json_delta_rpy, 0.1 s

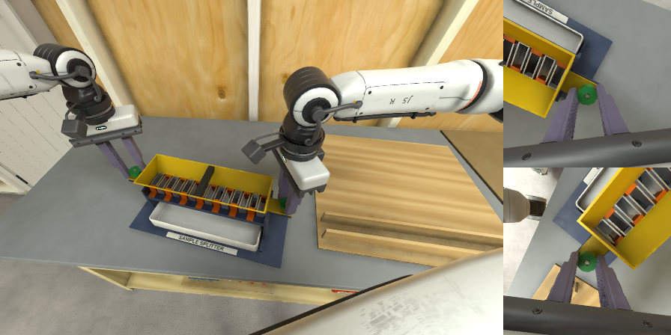R 356 -173 145, -1 -1 -100, 100 0 -2, 29. L 563 165 146, 0 0 -100, -7 100 0, 30. Base. Head -17 48. Camera 144 -24 543, 63 -20 -75, -30 -96 0

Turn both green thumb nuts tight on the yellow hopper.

{"right": {"position": {"x": -0.5, "y": -0.1, "z": -0.1}, "rotation": {"roll": -0.2, "pitch": -0.6, "yaw": -9.7}, "grip": 0.00}, "left": {"position": {"x": -0.1, "y": 0.0, "z": 0.0}, "rotation": {"roll": -0.2, "pitch": -0.5, "yaw": -11.3}, "grip": 0.00}}
